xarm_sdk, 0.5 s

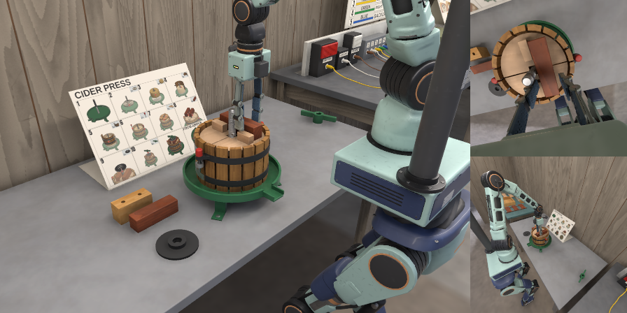R 383 143 226, 0 0 -100, 2 -100 0, 52. Base. Camera -310 859 671, 63 -61 -49, -69 -72 1
arm.set_servo_cartesian([383.4, 143.0, 226.4, 179.9, -0.2, 1.2])
arm.set_gripper_position(322)
base.move(0.0, 0.0, 0.0)

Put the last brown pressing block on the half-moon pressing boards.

arm.set_servo_cartesian([385.6, 152.5, 275.5, 179.9, -0.2, 1.2])
base.move(0.0, 0.2, 0.0)
